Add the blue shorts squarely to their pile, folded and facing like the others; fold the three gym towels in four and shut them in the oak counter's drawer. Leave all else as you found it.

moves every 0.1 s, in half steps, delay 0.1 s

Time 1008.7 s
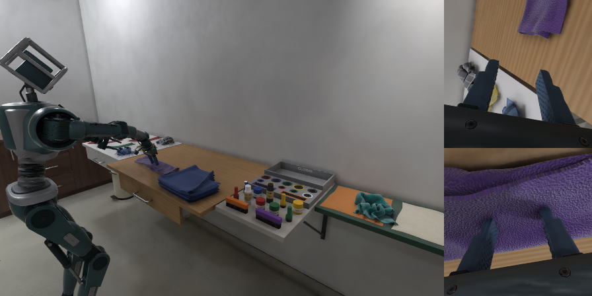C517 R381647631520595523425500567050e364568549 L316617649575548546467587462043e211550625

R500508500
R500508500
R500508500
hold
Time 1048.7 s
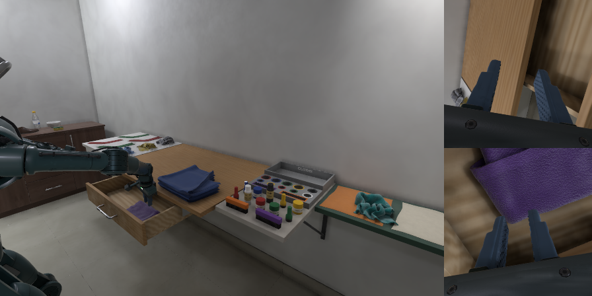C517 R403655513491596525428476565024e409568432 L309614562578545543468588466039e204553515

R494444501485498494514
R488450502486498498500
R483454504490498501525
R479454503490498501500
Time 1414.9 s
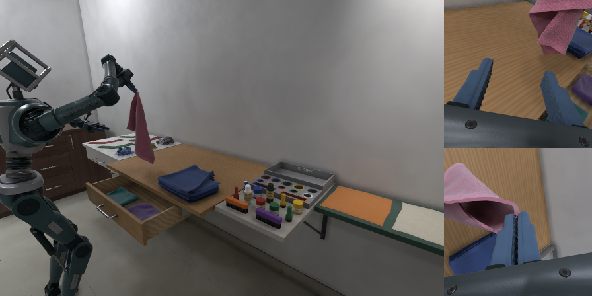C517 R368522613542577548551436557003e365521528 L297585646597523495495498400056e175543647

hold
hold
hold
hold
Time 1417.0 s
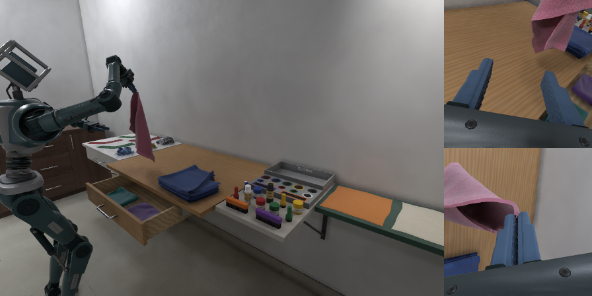C517 R366522614520575563522434571003e369527522 L297585646597523495495498400056e175543647

R498500502502484498500
R496500499500486498500
R498500500500490500500
hold
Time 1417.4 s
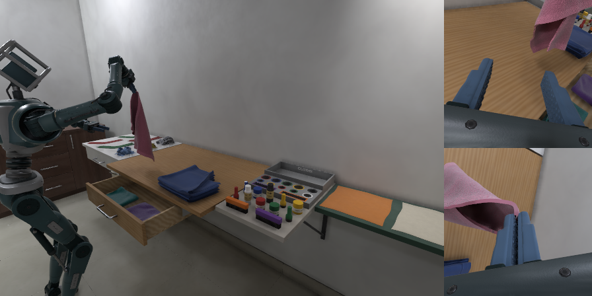C517 R366522614512574566513433573003e370529521 L297585646597523495495498400056e175543647

hold
hold
L500500502
L499498504
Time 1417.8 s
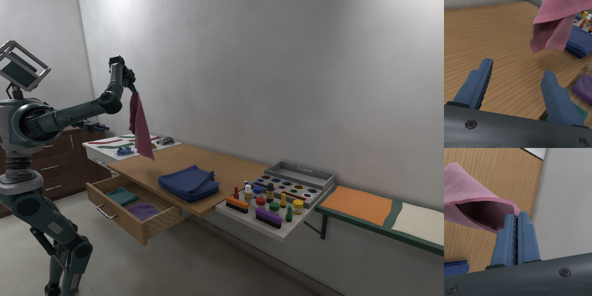C517 R366522614510574566512433573003e370529521 L297585646597523495495498400056e175543647

L497496508502498498500
L494492515504498499500
L491490521506496499500
L488486527508494497500
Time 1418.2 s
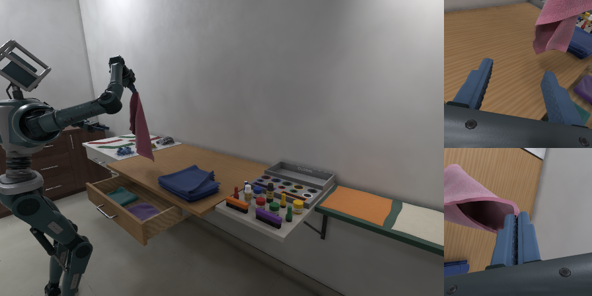C517 R366522614510574566512433573003e370529521 L297585648597523496496499400056e174543646

L485484532509494495500
L482478538509492495500e482494487
L480476540509490495500e478496485
L477474543511490496500
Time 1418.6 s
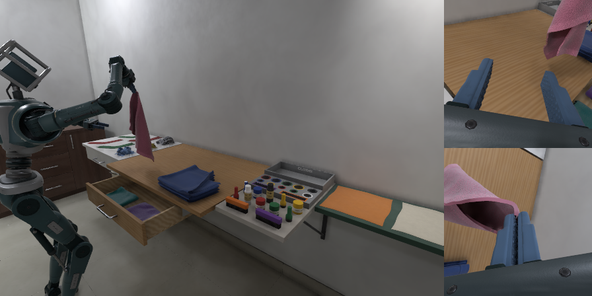C517 R366522614510574566512433573003e370529521 L294581655598520502501506400056e171542644

L475472547513490494500
L473470549513488492500
L469468548511488492500
L469466548511488492500e475514480
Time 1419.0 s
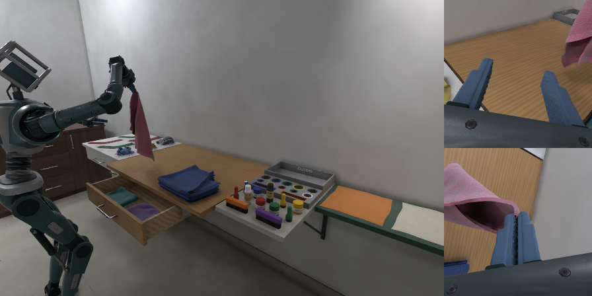C517 R366522614510574566512433573003e370529521 L288575664598515511509514401056e165544640

L469466546512488490500e475518478
L469468546512488490500e477526480
R500500500 L469468544512488488500
L472468540510488487500e482536483
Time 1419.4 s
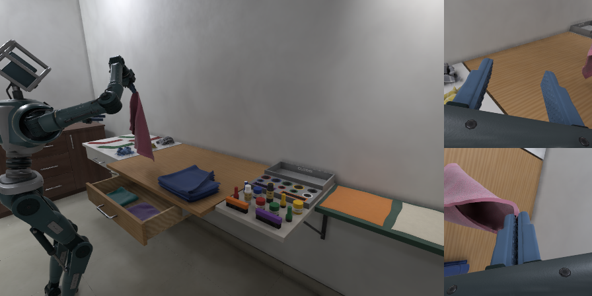C517 R366522614511574566512433573003e370529521 L281568674598506521519522404056e160548636

Re500502502 L477470535510490487500e486544484
L481474532508492485500e496552489
L487476532507494483500e499558492
L494488527503496482500
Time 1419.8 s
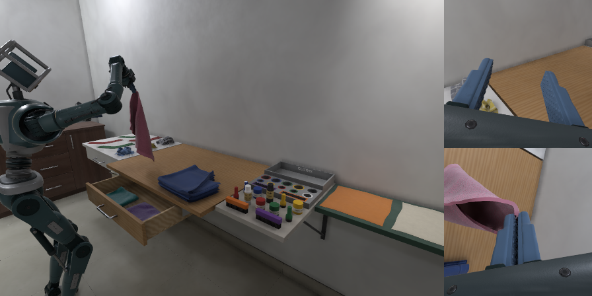C517 R366522614510574566512433573003e370529521 L276562682596495528529526408056e157557633

L503500523497498481500
L514512516492502483500e523556505
L525524510488508482500e531554511
L538534502486514484500e540552516
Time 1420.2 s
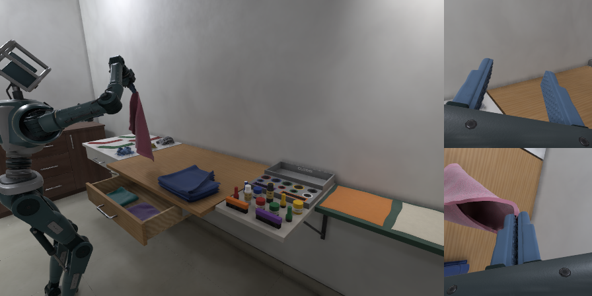C517 R366522614511574566512433573003e370529521 L277561687594483529532520408056e160569633

L550540489486520486500e548548519
L562542477485524490500
L572542466485526492500
L577540457488530496500
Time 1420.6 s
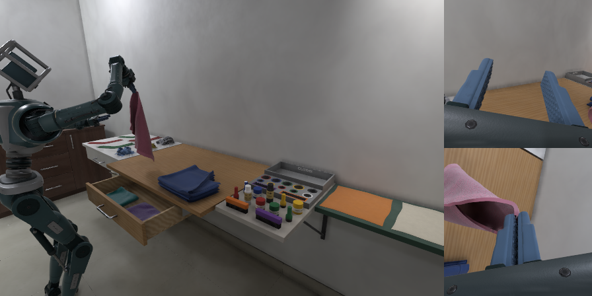C517 R366522614511574566512433573003e370529521 L288570685595475518520507402056e170579637

L581536447490534499500
L582532439494534501500e566506530
L581530433495534505500e568496532
L575528432499536508500e566490530
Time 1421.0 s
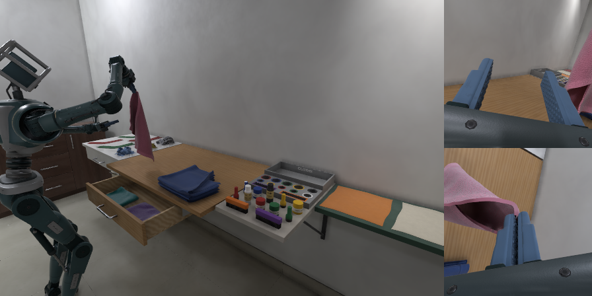C517 R366522614511574566512433573003e370529521 L305577673596474496496500400056e185584643

L567528431501536510500e567488526
L561526432504534513500e563480523
L554526435506532515500e561474523
L545526440508530517500e558470521
